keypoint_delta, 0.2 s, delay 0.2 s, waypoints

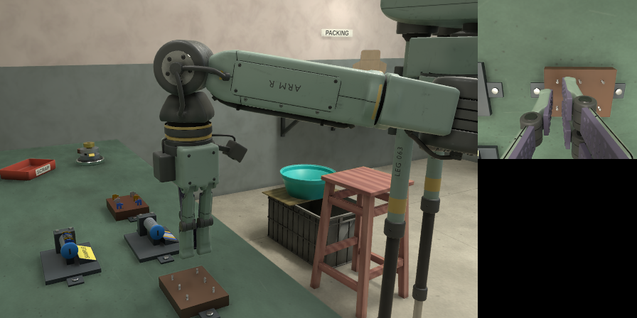R -68 270 562, 0 100 0, 48 0 -88, 9. Camera 1158, 0 25 97, 100 0 0

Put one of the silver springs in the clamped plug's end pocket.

R500514498498500504502500496
